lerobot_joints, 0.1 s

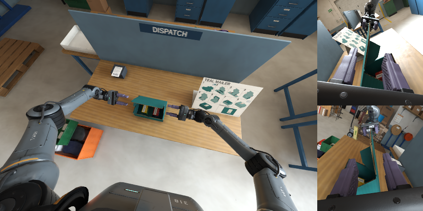R joints 33 37 -68 80 -22 45 172, 453 -16 1047, 5 100 0, 79 -4 61, 44. L joints 53 47 -94 48 -38 91 154, 469 287 1047, -6 -100 0, -79 4 -62, 44. Torso joints 614. Base. Head 10 69. Camera 215 10 1721, 36 6 -93, 18 -98 0
{"right_j1.pos": 33.4, "right_j2.pos": 37.4, "right_j3.pos": -68.2, "right_j4.pos": 79.6, "right_j5.pos": -22.3, "right_j6.pos": 45.4, "right_j7.pos": 172.3, "right_grip.pos": 47, "left_j1.pos": 53.5, "left_j2.pos": 46.6, "left_j3.pos": -93.9, "left_j4.pos": 48.4, "left_j5.pos": -38.2, "left_j6.pos": 91.0, "left_j7.pos": 154.3, "left_grip.pos": 47, "t1.pos": 614.0, "forward.pos": 0.0, "left.pos": 0.0, "turn_left.pos": 0.0, "pan.pos": 10.1, "tilt.pos": 68.8}

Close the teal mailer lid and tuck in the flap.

{"right_j1.pos": 33.5, "right_j2.pos": 36.9, "right_j3.pos": -68.2, "right_j4.pos": 79.5, "right_j5.pos": -22.3, "right_j6.pos": 45.0, "right_j7.pos": 172.3, "right_grip.pos": 47, "left_j1.pos": 53.2, "left_j2.pos": 46.7, "left_j3.pos": -93.2, "left_j4.pos": 49.0, "left_j5.pos": -38.7, "left_j6.pos": 90.2, "left_j7.pos": 154.1, "left_grip.pos": 47, "t1.pos": 614.0, "forward.pos": -0.1, "left.pos": 0.0, "turn_left.pos": 0.0, "pan.pos": 10.1, "tilt.pos": 68.8}
